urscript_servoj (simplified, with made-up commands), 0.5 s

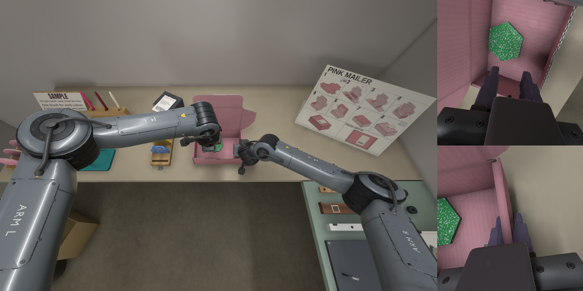R joints 60 29 -85 85 -46 -49 122, 602 -111 28, 57 1 -82, 1 -100 0, 13. L joints 92 12 -110 84 -65 -14 72, 572 36 118, 33 0 -94, -94 0 -33, 34. Torso joints 618. Base. Head 0 62. Camera 225 0 752, 47 0 -88, 0 -100 0
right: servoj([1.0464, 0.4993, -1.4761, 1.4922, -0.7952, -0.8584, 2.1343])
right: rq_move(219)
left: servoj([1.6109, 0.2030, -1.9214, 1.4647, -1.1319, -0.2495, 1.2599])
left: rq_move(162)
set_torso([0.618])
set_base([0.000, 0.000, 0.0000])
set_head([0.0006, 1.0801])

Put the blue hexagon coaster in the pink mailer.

right: servoj([1.0460, 0.4979, -1.4787, 1.4899, -0.7904, -0.8604, 2.1324])
right: rq_move(237)
left: servoj([1.6774, 0.4283, -1.9311, 1.3894, -1.2383, 0.0976, 0.9715])
left: rq_move(186)
set_base([0.000, 0.000, -0.0001])
